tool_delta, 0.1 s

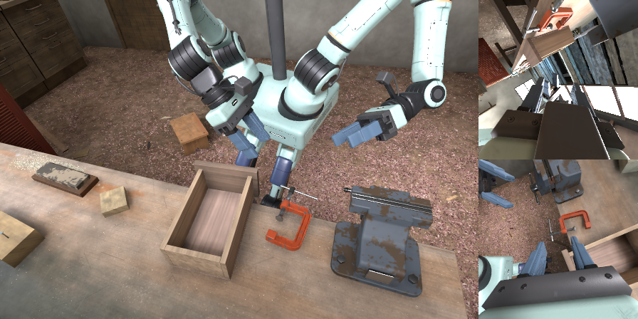R 2 406 450, 53 81 -26, -49 4 -87, 49. L 203 427 468, -90 18 -41, 22 -61 -76, 55. Camera 589, -7 71 71, 100 9 0

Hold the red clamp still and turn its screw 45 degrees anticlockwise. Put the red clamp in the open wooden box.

R515508569499483496495 L525467504492501524495
